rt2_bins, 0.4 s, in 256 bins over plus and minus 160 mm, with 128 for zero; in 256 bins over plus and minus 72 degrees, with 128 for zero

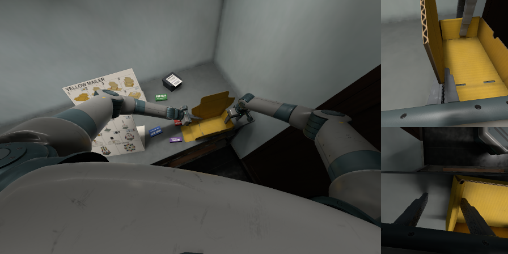R 635 -195 30, 9 6 -99, -45 89 1, 79. L 611 29 32, 33 -73 -59, -89 -46 7, 2. Base. Camera 118 11 875, 44 8 -90, 18 -98 0

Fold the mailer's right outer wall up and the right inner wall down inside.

0 125 134 127 128 128 129 178 128 128 128 128 128 128 254 128 128 128
